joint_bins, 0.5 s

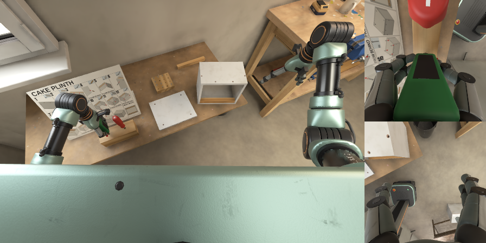R joints 31 31 86 30 -110 87, 559 -427 295, 12 0 -99, 2 -100 0, 126, tips 0 -79 143, 12 78 144, -12 78 145. L joints -6 33 104 33 -96 31, 391 385 137, 0 0 -100, -92 -39 0, 35, tips 0 26 145, 12 -26 146, -12 -26 146. Torso joints 841. Base. Camera 114 0 821, 42 0 -91, 1 -100 0

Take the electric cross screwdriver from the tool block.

127 129 129 129 128 128 255 128 128 128 128 128 128 128 128 128 130 145 148 146 113 144 40 128 128 128 128 128 128 128 128 128 128 128 128 128
